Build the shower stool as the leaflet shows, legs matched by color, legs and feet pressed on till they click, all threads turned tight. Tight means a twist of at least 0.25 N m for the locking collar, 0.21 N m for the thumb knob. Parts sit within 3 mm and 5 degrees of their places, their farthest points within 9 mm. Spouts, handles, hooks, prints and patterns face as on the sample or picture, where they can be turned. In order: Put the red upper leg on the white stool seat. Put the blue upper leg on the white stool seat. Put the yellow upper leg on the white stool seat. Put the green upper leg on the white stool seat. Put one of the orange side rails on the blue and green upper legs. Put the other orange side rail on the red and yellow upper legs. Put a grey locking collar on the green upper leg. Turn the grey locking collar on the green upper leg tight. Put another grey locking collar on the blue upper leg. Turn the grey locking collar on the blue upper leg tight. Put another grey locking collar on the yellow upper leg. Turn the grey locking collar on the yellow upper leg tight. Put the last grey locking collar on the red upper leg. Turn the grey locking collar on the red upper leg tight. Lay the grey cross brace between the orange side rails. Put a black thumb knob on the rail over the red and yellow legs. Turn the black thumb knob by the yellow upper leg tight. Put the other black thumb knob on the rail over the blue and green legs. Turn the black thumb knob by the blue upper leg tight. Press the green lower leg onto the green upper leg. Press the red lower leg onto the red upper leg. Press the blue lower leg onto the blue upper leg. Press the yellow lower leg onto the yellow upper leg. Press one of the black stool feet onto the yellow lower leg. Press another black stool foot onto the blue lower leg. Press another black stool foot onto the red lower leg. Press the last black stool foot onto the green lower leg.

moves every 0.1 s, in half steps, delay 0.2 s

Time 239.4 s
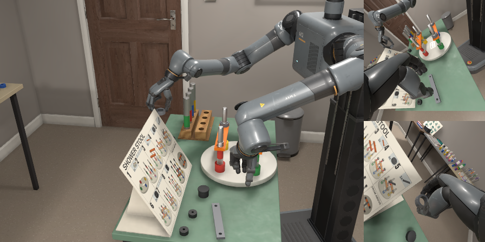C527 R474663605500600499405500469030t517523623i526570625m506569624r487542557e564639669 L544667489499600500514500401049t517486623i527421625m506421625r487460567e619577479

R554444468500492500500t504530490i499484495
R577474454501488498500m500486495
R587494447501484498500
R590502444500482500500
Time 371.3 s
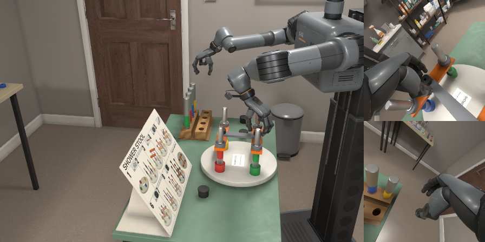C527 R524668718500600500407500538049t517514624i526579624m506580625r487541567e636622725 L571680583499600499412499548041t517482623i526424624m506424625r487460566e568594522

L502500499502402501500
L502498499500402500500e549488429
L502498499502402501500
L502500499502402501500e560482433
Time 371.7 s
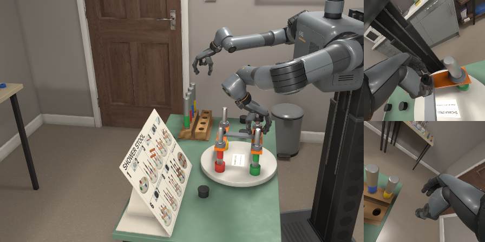C527 R524668718500600500407500538049t517514624i526579624m506580625r487541567e636622725 L571681583499600500403499476041t517482623i526424624m506424625r487460566e576596506

L502500499502402501500
L504500499502410501500e553474456
L504500501502424501500
L503498503502452501500
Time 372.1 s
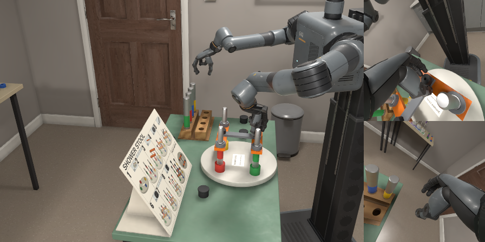C527 R524668718500600500407500538049t517514624i526579624m506580625r487541567e636623725 L571681582499600499446499416041t517482623i526424624m506424625r487460566e588592493

L503498503502482501500
hold
hold
L502500501500500500500
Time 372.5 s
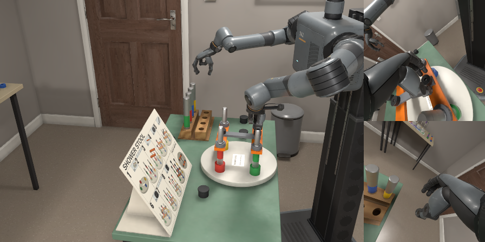C527 R524668718500600500407500538049t517514624i526579624m506580625r487541567e636623725 L571680583499600500481500402041t517482623i526424624m506424625r487460566e595589488

hold
L502500499500502500500t500496500i500503500m500504500
L501502498500506500500t500491500i499509500m500510500
L500502500500512500500t500488500i499511500m500512500
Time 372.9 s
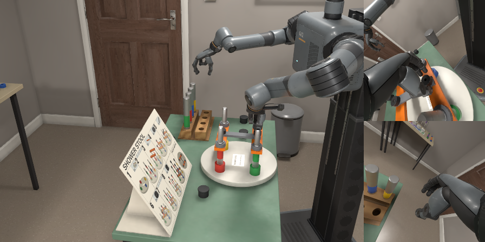C527 R524668718500600500407500538049t517514624i526579624m506580625r487541567e636623725 L572680583499600500481500402041t517482623i526424624m506424625r487460566e595589488

L500500500500518500500t500495499i500502500m500503499
L501500498500528500500t502482495i500507498m500508496r500500498
L501502498499548502500t504466486i499514495m500516492r500500497
L500500500498570501500t504461481i498519493m500520490r500500497
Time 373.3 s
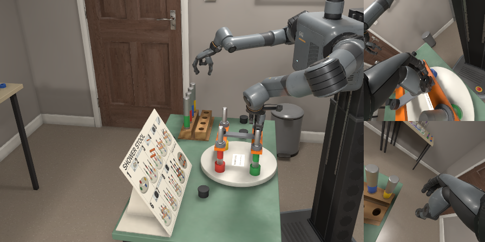C527 R524668718500600500407500538049t517514624i526579624m506580625r487541567e636623725 L572681583499600500473500404025t517475624i525433625m506433625r487460566e594590489

L498500501498588499500t504462482r500500497
L498500501499600498500t504464484i498519494m500521491r500500497
L499500502498602499500t504463483m500522491r500500497
L499500504500604500500m500521491r500500497
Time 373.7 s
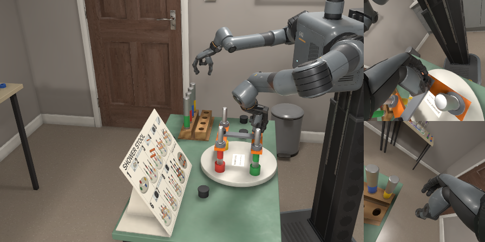C527 R524668718500600500407500538049t517514624i526579624m506580625r487541567e636623725 L572681582499600500431499428021t517471622i525434624m506433624r487460563e585593495

L499500504500604500500t504465485i499516495m500519492
L499502504498604501500t503469487i499514495m500517493r500499498
L501502502498604501500t503472489i499513496m500516494r500499498
L501500502498604501500t503474490i499512496m500515494
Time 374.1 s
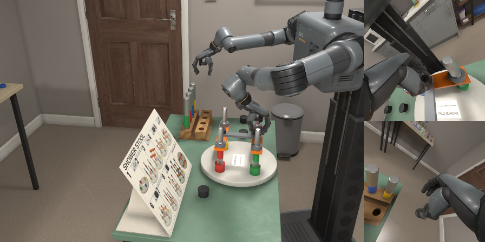C527 R524668718500600500407500538049t517514624i526579624m506580625r487541567e636623725 L571681582500600501400500497021t517471623i525435624m506433624r487460559e574598510

L501502502499604502500t502475491i499511497r500499499
L503502503499604502500m500514495
L504502501499604502500r500499499
L504502501498602499500
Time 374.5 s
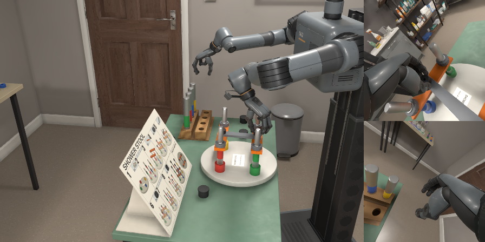C527 R524668718500600500407500538049t517514624i526579624m506580625r487541567e636623725 L571681583500600500427499568021t517472623i525434624m506433624r487458557e567598523

L504500501498596499500
L504502499500586500500
L504502499501560502500
L504502499499526502500
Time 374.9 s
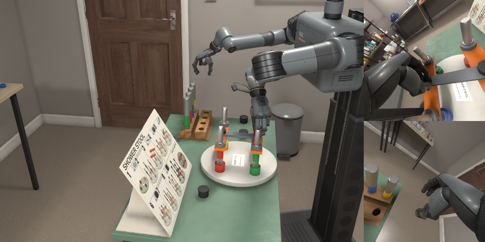C527 R524668718500600500407500538049t517514624i526579624m506580625r487541567e636623725 L571681584500600500492500600021t517472623i525434624m506433625r486457556e565595531

L503502497500506500500
hold
L501500498500500500500t501476492m500513495
L502500499t501488497i500505499m500507498
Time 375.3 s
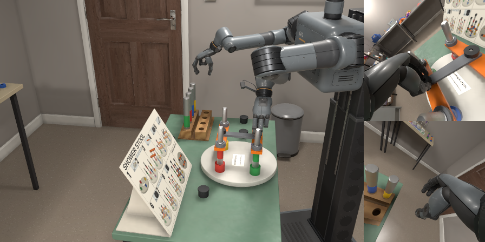C527 R524668718500600500407500538049t517514624i526579624m506580625r487541567e636623725 L571681584500600499520501598021t517472623i525434624m506433625r486457556e564593532

Lt501500500i500499500m500501500e498488506
L503500497502498501500t500501500m500499500e498480506
Lt500501500i500498500m500498500e498478506
L502498499501482502500t499501500i500498500m500498500e497468516
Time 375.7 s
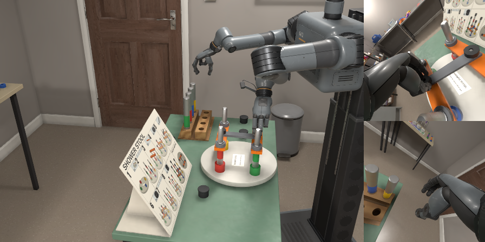C527 R524668718500600500407500538049t517514624i526579624m506580625r487541567e636623725 L571681584500600499520501598023t518473623i525434625m506433625r486457556e564592533

L501498498501454502500t499502500i500497500m500497500e498478512
L499500498502428501500t499508500i501493500m500493500r500501504
L498500499500410500500r500501505e503520478
Re500498500 L496500499500402500500t500505500r500501505
